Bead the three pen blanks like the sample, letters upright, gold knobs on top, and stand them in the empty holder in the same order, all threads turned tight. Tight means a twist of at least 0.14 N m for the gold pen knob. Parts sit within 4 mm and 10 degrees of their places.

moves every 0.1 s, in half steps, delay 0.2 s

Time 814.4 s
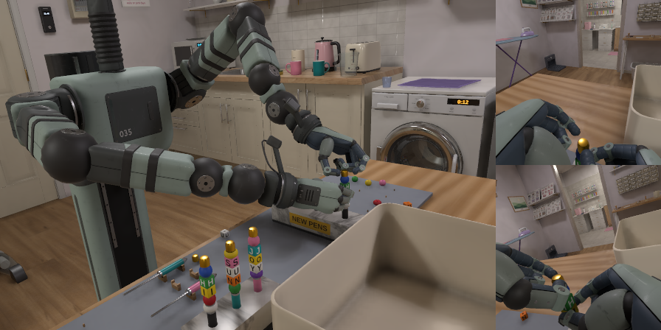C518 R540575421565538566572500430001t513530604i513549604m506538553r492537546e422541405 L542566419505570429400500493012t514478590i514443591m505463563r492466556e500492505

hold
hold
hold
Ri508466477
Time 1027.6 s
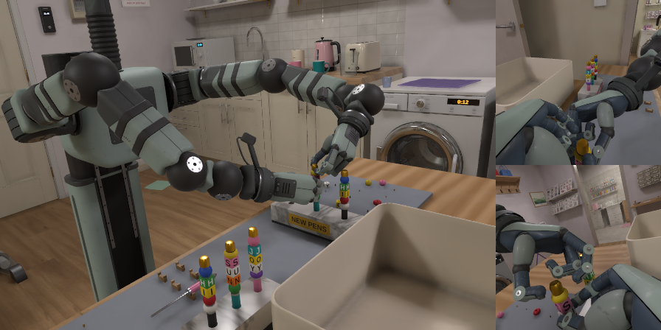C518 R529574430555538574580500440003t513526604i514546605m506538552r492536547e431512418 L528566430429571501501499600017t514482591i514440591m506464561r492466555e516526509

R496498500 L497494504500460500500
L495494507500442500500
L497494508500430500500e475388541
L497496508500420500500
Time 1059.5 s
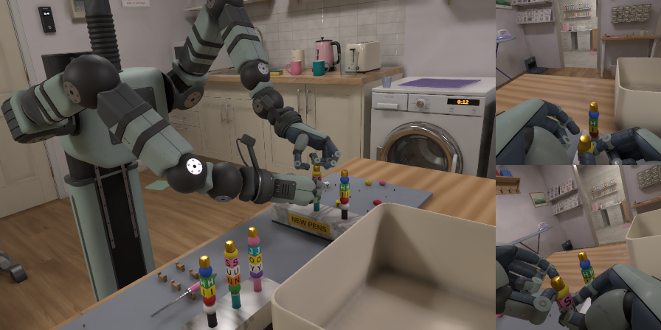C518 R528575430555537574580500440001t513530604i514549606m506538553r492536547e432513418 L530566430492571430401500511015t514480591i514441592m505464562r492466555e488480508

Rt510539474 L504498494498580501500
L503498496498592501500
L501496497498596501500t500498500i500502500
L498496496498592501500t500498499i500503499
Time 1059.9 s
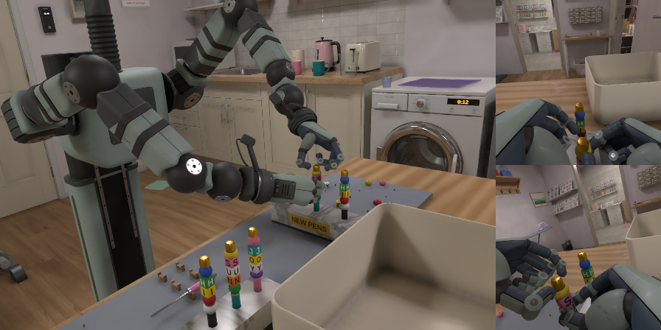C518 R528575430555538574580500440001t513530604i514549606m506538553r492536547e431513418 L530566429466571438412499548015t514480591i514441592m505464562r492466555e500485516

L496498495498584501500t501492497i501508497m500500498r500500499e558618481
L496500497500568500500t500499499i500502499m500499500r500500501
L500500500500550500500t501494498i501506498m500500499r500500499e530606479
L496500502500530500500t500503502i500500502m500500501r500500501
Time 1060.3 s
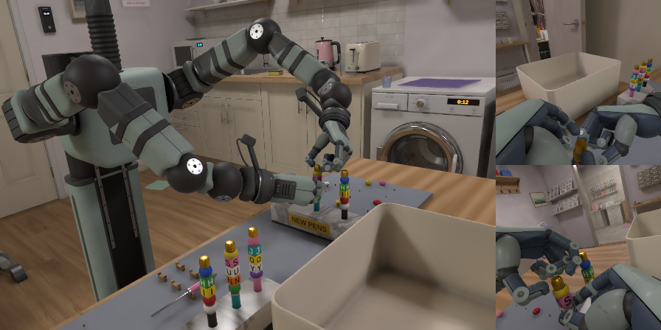C518 R529575430556538574580500440001t514530604i514550606m506538553r492536547e431513418 L529565429435571472461500592011t514478590i514444591m505464562r492466555e513504516

L495500503498512501500t500499502i500503502
Lt500498502i500503502
L494498501500500500500i500505500
L496498502t500496500i501505500
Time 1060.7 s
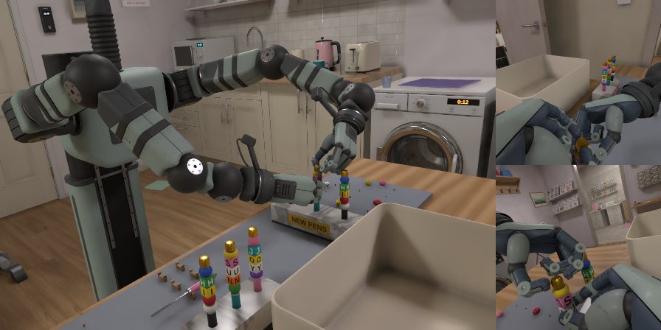C518 R529575430555538574580500440001t514530604i514550606m506538553r492536547e432513418 L529566430430571489484500599008t515476590i515447591m505464562r492466555e517518514

Lt500501500i501505500
L496498500500490500500t500494496i501506496r500500499
L494498501500472500500t502485491i503514490m500500498r500500497
L495498503500454500500t503477485i504519484m500500497
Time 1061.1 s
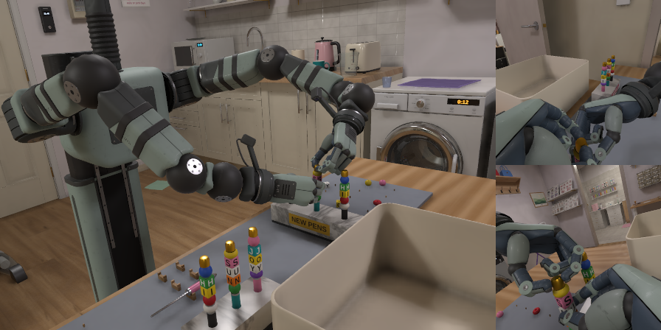C518 R528575430555538574580500440001t514530604i514550606m506538553r492536547e432513418 L529566430430571489485500599004t515474591i515451593m505464562r492466556e517518514

L495498504500442500500
L498498505502436499500t504481489i504517488m500500497r500500498
L497498504502432499500t504486494i503514492m500500497r500500498
Rt510538476 L499500503501430497500t504491497i501511494r500500498
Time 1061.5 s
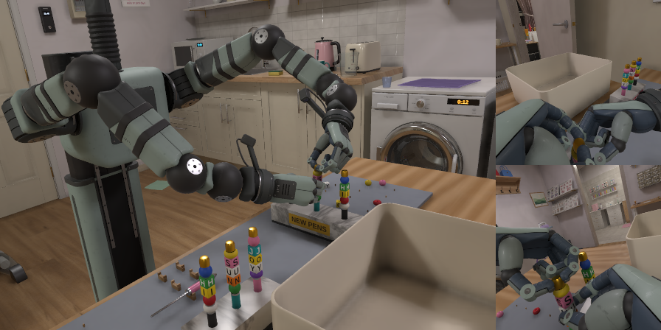C518 R528575430555538574580500440001t514531604i513550606m506538553r492536547e431513418 L529566429436570469456500590001t513472589i516453591m505464559r492466553e513503519

L499502503501430497500t505491496m500500497r500500498
Rt509537476i510460472 L500504504502432499500t501492496i501506496r500500498
L498504505502432499500t501490494i500507495m500500498r500500498
L498504505502438499500t502488493i500509494m500500498r500500498
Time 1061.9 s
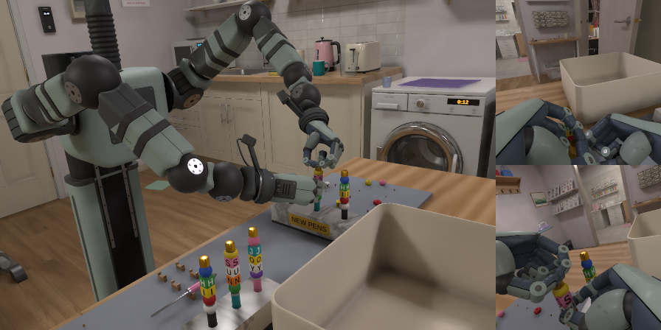C518 R529575431555538574580500441000t514531604i513551606m506538553r492536547e432513418 L529565429459571442418500558000t516467588i519459589m505464556r492466551e505488521

L498504505502448499500t503486491i502512491m500499498r500499498
L501506506500466500500t502489494i502509493m500499500r500500499
L503506505500484500500t501498498i500498498m500501503r500500503
Lt500509502i498486502m500501506r500500506
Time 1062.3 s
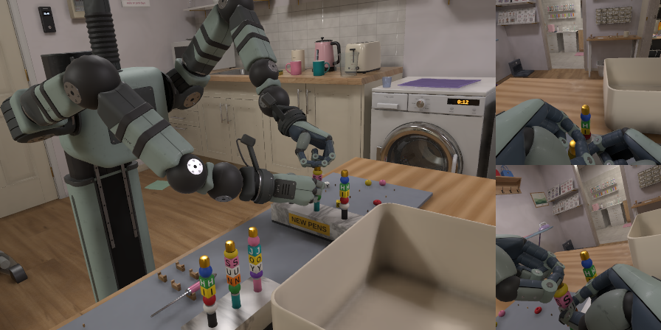C518 R528575431555537575581500441000t514531604i513550606m506538553r492536547e432513418 L529565429488571430402500518000t515467588i517459589m505463554r492466548e494481513

Lt499513503i497483503m500500504r500500506
Lt499512503i497482504m500500503r500500505
Lt499508501i497484503m500500504
Lt500503500i499495500m500500504
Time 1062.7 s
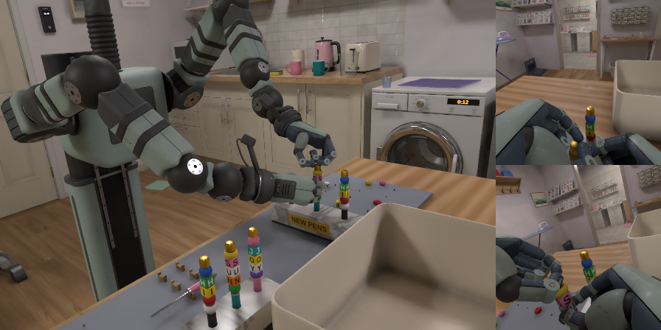C518 R529575431555537575580500441000t514531604i513550606m506538553r492536547e432513418 L530565429493570429401501511002t515473590i516452589m505464558r492466553e492481511

Li500501500
hold
hold
hold
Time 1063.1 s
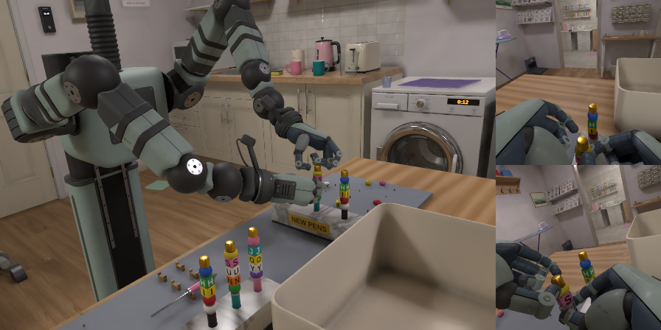C518 R528575431555538574580500440000t514531604i513550606m506538553r492536547e432513418 L530566430493571430401500511016t514480591i514439592m505464562r492466555e492481511

L497498499500502500500
L500500500503514501500
L504502500504530500500
L504502498504554500500
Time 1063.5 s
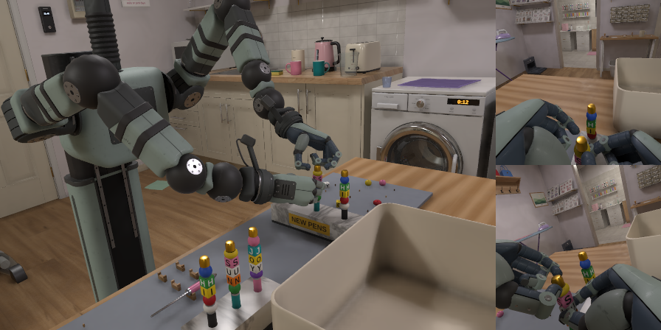C518 R528575431555538574580500440000t514531604i513550606m506538553r492536547e432513418 L530566429491571430401500512015t514480591i514441592m505464562r492466555e492481511

L504500498505574497500
L504498498505582496500
L500496496505580496500
L498496496505564496500
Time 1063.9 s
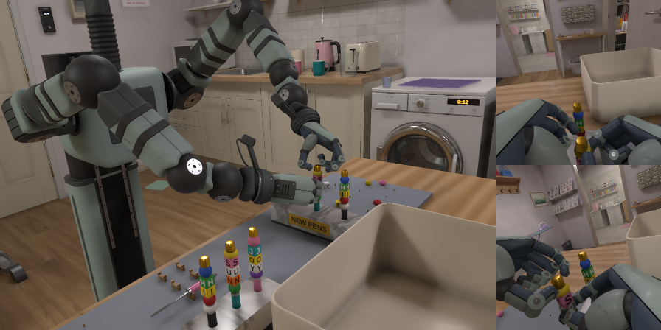C518 R528575431555538574580499440000t514531604i513550606m506538553r492536547e432513418 L530566429465574443415500552015t514480591i514441592m505464562r492466555e501485518

L497498499503546496500
L496504500502524499500
L496510500
L495512498
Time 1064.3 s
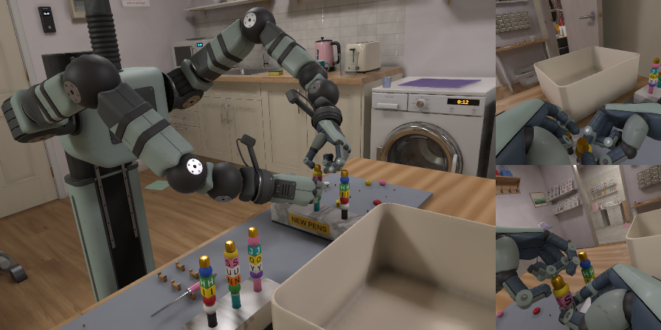C518 R528575430555538574580500440000t514531604i513550606m506538553r492536547e432513418 L530566429447577464443500582015t514480591i514441592m505464562r492466555e508494518

Rt508537477 L493510499
L496506500
hold
hold
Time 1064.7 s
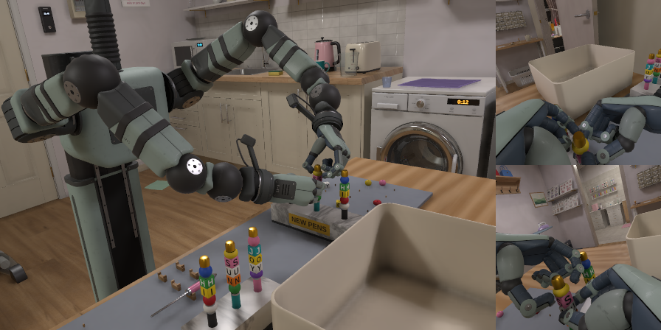C518 R528575431555538574580499440000t514531604i513550606m506538553r492536547e432513418 L529569429446577465444499583015t514480591i514441592m505464562r492466555e509496517

hold
L498502501
L498508501
L498510501500502500500
L498510501
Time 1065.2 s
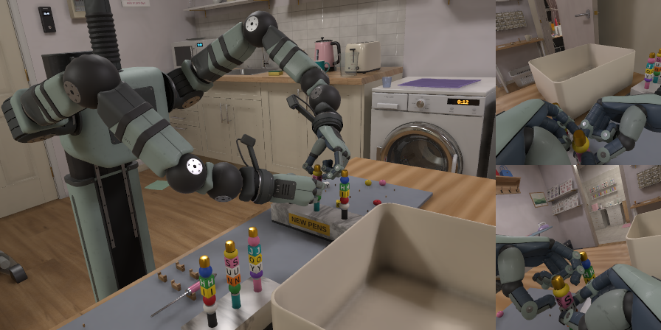C518 R528575430555538574580500440001t514531604i513550606m506538553r492536547e432513418 L529570429447577464444500583015t514480591i514441592m505464562r492466555e509497517

hold
hold
hold
Lt500496500i500504500
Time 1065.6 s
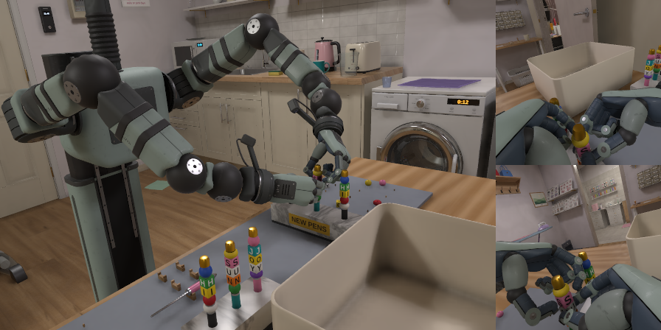C518 R528575430555538574580500440001t514531604i513550606m506538553r492536547e432513418 L530572429446577465445500583015t514480591i514441592m505464562r492466555e510498517

Lt501495500i501505500
Li501505500
Lt500497500i501505500
Li501505500
Lt499503500i500505500
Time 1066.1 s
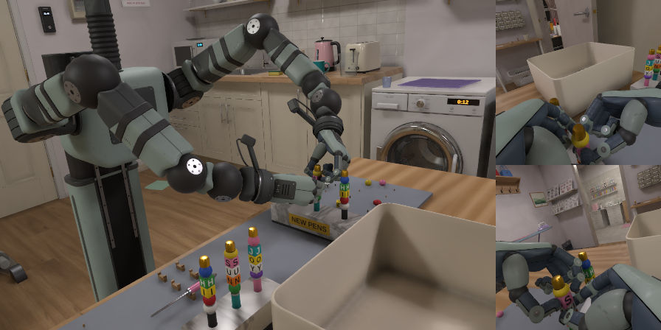C518 R528575430555538574580500440001t514531604i513550606m506538553r492536547e432513418 L530572429446577465445499583009t515476591i515446592m505464562r492466555e510498517

Li500505500
Li500505500
Lt500502500i501505500
Lt501496499i501503498m500500499r500500499
Lt501491497i501507495m500500497r500500497
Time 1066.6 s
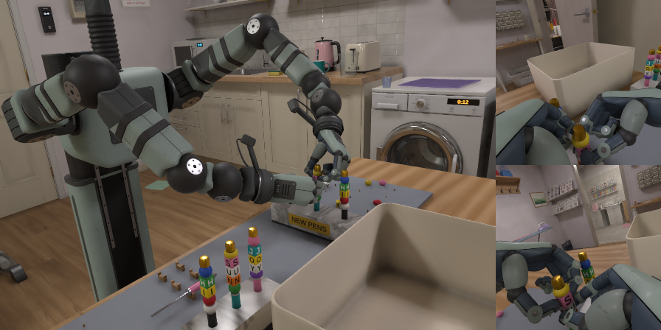C518 R528575431555538574580500440001t514531604i513550606m506538553r492536547e432513418 L530571429446577465445500583008t514478591i515452592m505464562r492466555e510498517

Lt501487495i502509493
Lt501490496m500500497
Lt501489495i502512493m500500497r500500498
Lr500500498
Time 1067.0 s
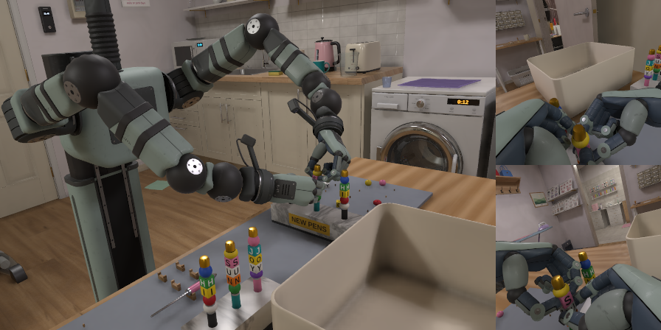C518 R528575430555538574580500440001t514531604i513550606m506538552r492536547e432513418 L530572429446577465445499583004t515475590i517453592m505463560r492466553e510498517

Lm500500497r500500498
Lr500500498
hold
L496498502499494498500m500500498r500500498
L496500502499484498500
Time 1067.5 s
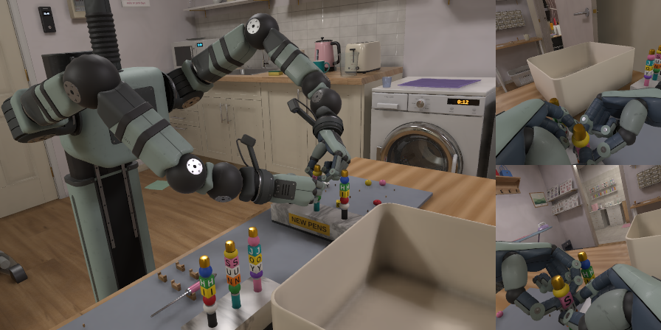C518 R528575430556538574580500440001t514530604i513550605m506538552r492536547e432513418 L530571429446577465445499583004t515474590i517453592m505463556r492466550e510498517

L496500502500476500500
L496500502500470500500m500499498r500499498
L498500501500468500500
L496500502500468500500
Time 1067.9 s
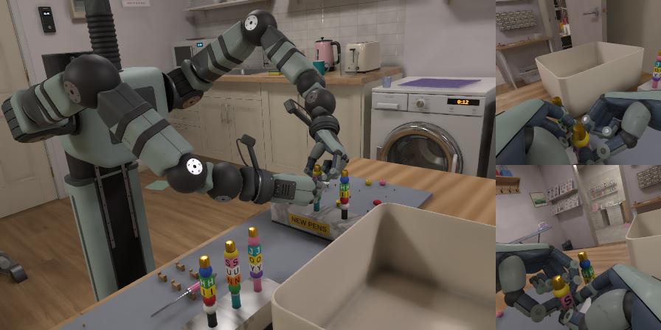C518 R528575430555538574580500440001t514530604i513550605m506538552r492536547e432513418 L530571429450577459437500577004t514474590i517452593m505463554r492466549e508495518

L498500501501468497500
L498500501501470497500
L498500501500478500500t502495498i500507496
Lt501500500i500501500
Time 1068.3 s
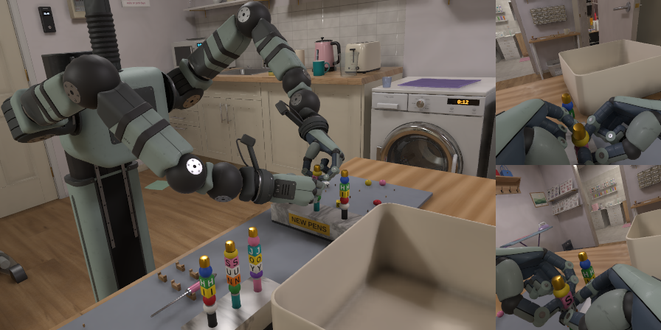C518 R528575430555538574580500440001t513531604i513550606m506538552r492536547e432513418 L530571429461577449421500561004t513474590i517452593m505462553r492465547e504490517

Lt501501500i500500499
Li500500499
Lt500502500i500499499
hold
